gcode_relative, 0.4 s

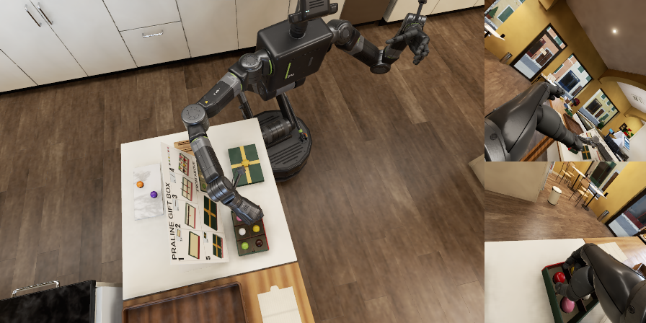R 557 -482 890, 1 10 -99, 87 49 6, 19, tips 15 23 124, 16 70 126, 7 45 65, -10 42 58, -22 41 52. L 358 225 1232, 9 -99 5, -96 -10 -25, 96, tips 15 12 123, 21 -106 124, 4 -106 125, -13 -107 122, -28 -104 102. Base. Camera 799 -612 1940, -40 17 -90, 46 89 -4

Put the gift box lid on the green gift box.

T1 G91 G1 X0.3 Y29.7 Z34.1 A-6.2 B-7.5 C7.8 S18.5
T1 M100 (middle) -1.0 -1.8 6.4
T1 M100 (ring) 0.1 -0.9 5.4
T1 M100 (little) 1.0 -1.3 5.4
